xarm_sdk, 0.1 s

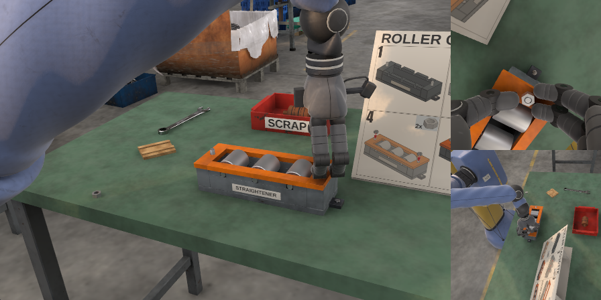R 683 -316 920, 0 0 -100, -73 -68 0, 17, tips 0 -20 158, 15 19 160, -15 19 161. Base. Camera 63 -713 1306, 63 65 -42, 69 -72 -8
arm.set_servo_cartesian([683.4, -316.1, 920.0, 179.8, 0.1, -46.9])
arm.set_gripper_position(94)
arm.move_thumb(0.0, -20.4, 158.4)
arm.move_index(15.2, 19.1, 159.9)
arm.move_middle(-15.2, 18.8, 160.6)
base.move(0.0, 0.0, 0.0)

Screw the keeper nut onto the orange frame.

arm.set_servo_cartesian([682.5, -314.7, 920.5, 180.3, 0.0, -21.9])
arm.set_gripper_position(95)
arm.move_thumb(0.0, -21.1, 158.4)
arm.move_index(15.2, 19.1, 159.8)
arm.move_middle(-15.2, 18.9, 160.6)
